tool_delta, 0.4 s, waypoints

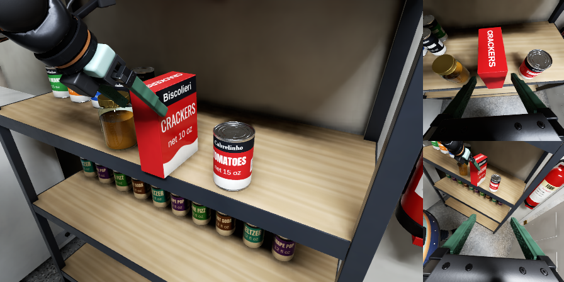R -34 51 10, 17 62 77, 99 -13 -10, 80. L -125 164 431, 34 73 59, 88 -1 -48, 80. Camera 319, 0 48 88, 100 0 0

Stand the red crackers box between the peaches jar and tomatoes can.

R500500500 L489523445497486500500
